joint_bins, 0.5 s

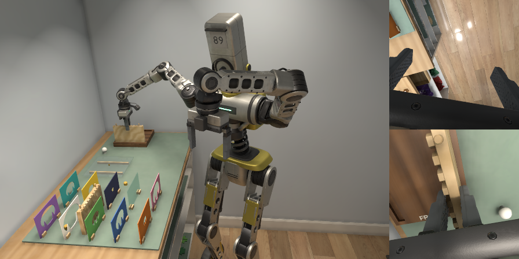R joints 58 121 -96 77 -65 64 -171, 81 -697 130, -2 1 -100, 86 51 -1, 17. L joints 135 26 -121 66 -51 99 -147, 500 196 431, 0 0 -100, 0 100 0, 110. Torso joints 441. Base. Camera 1152 668 860, -71 -57 -41, -61 79 -4

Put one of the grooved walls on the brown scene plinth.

129 131 126 131 129 125 127 0 128 128 128 128 128 128 128 255 128 128 128 128
